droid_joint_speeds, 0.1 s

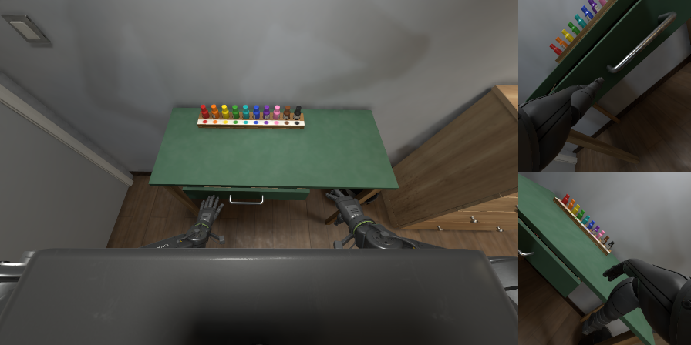R joints -24 73 -43 137 -36 -51 92, 296 -240 902, 26 3 -97, 96 13 26, 79, tips 12 -6 105, 20 85 106, 5 85 106, -8 34 55, -18 33 50. L joints 0 40 -66 89 -41 -44 101, 321 190 692, 14 0 -99, -99 1 -14, 23, tips 47 -87 63, 22 -119 84, 4 -127 84, -15 -122 82, -34 -103 72. Torso joints 842. Base. Head 0 62. Camera 114 -1 1493, 47 0 -88, 0 -100 0

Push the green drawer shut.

[0.00, 0.00, 0.00, 0.00, 0.00, 0.00, 0.00, 0.03, 0.000, 0.000, 0.000, 0.000, 0.000, 0.000, 0.000, 0.000, 0.000, 0.000, 0.000, 0.000, 0.000, 0.000, 0.000, 0.09, -0.04, 0.02, -0.08, 0.10, 0.06, -0.08, 0.67, 0.000, 0.000, 0.000, 0.000, 0.000, 0.000, 0.000, 0.000, 0.000, 0.000, 0.000, 0.000, 0.000, 0.000, 0.000, 0.000, 0.000, 0.000, 0.00, 0.00, 0.00]
